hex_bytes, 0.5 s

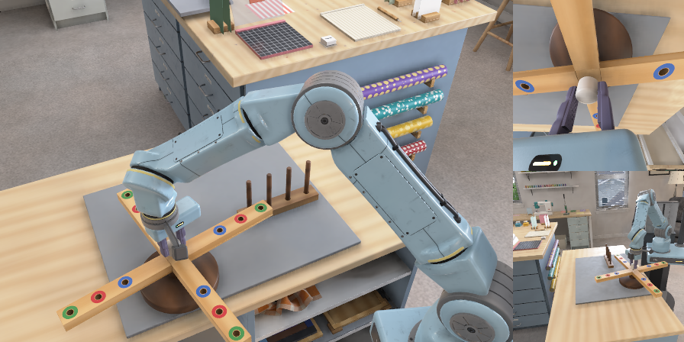R -186 756 627, 0 100 0, -74 0 -67, 29. Base. Camera 882, -1 66 75, 100 1 0

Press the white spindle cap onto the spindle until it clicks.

8027FE8788037DD7FEFFF800800800
